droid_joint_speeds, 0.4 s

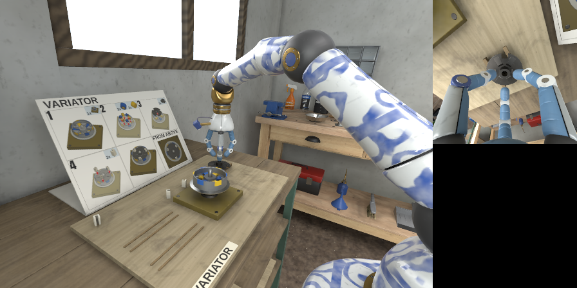R joints 21 48 -11 61 8 73 29, 585 -266 67, -1 0 -100, 51 -86 0, 35, tips 0 -26 146, 22 13 146, -22 13 147. Torso joints 482. Base. Camera 218 374 356, 49 -81 -32, -85 -53 5

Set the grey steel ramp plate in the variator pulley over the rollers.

[0.00, 0.01, 0.00, 0.01, 0.00, -0.02, 0.00, 0.75, 0.000, 0.000, 0.000, 0.000, 0.000, 0.000, 0.000, 0.000, 0.000, 0.000, 0.000, 0.000, 0.000]
